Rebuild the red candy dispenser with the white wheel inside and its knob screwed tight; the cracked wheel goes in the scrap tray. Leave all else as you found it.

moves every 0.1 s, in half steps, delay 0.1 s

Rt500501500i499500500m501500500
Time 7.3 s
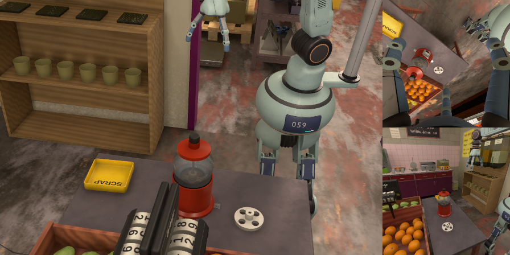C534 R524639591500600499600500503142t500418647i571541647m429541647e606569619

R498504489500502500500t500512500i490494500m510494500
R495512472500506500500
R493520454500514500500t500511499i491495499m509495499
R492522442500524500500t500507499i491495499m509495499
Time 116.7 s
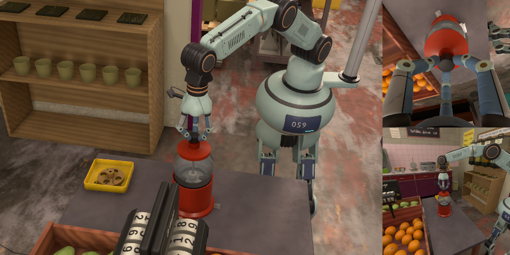C534 R510685515500600500591500542025t500479645i519511646m484509646e571608575

R500500500500582500500
R501500502500596500500
R501500502500604500500
R501500502500610500500
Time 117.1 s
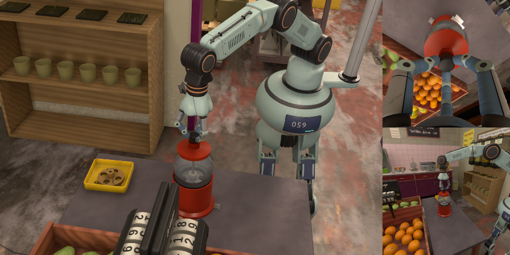C534 R510685515500600500598500480025t500478645i519510646m484510646e571609575

R501500502500610500500
R503500501501608502500
R504500502501610502500
R504500502500610500500
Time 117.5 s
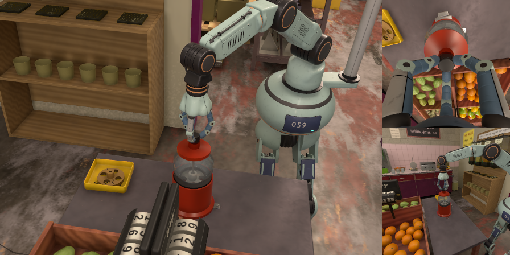C534 R510685515500600500552500415025t500478645i519510646m484510646e571609575

R503500501500610500500
R504500499500608500500
R504500499500608500500
R504500499498610501500
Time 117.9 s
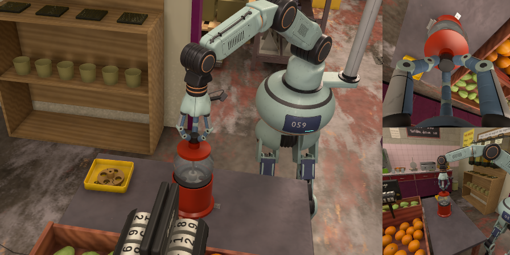C534 R510685515500600500472500404025t500479645i518511646m483510646e571609575

R504500499498608501500
R504500499500608500500
R503500498500610500500
R503500498500608500500
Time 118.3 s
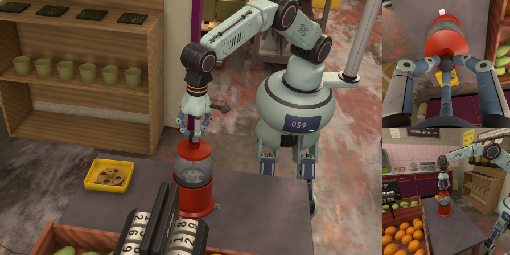C534 R510685515500600500411500455025t500479645i518511646m483510646e571608575

R503500498498610501500
R503500498498610501500i486490493m517492492
R502500496500610500500
R502500496500608500500
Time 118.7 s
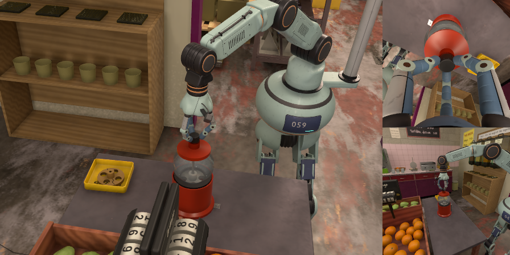C534 R510685516500600500403500525025t500479645i519511646m483511646e571608576

R502500496498610501500
R501500497498608501500i484491492
R501500497500610500500
R501502497500610500500
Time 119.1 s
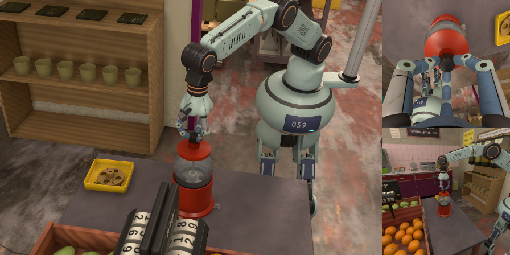C534 R510685515500600500461500592025t500479645i519511646m484511646e571609575

R501502497498610501500
R499500498499608503500
R499500498500600500500
R500502500500564500500
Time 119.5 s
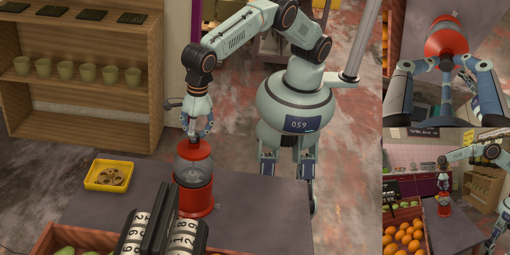C534 R510685515500600500541500591025t500479645i519511646m484510646e571609575

R500500500500522500500
hold
hold
R500502500500494500500t500507497i487494494m511494494
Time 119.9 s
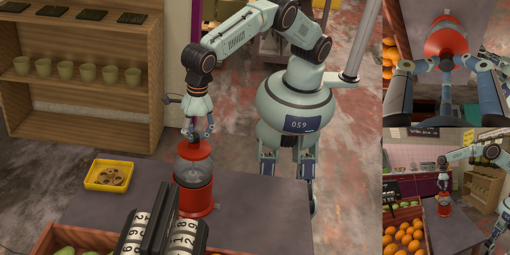C534 R510685515500600500557500582025t500479645i519511646m484510646e571609575

R500502500500486500500t500503499i496498498m504498498
R500500500500476500500t500499500i501500500m499501500
R500500500500462500500t500497500i503501500m498502500
R500502500500440500500
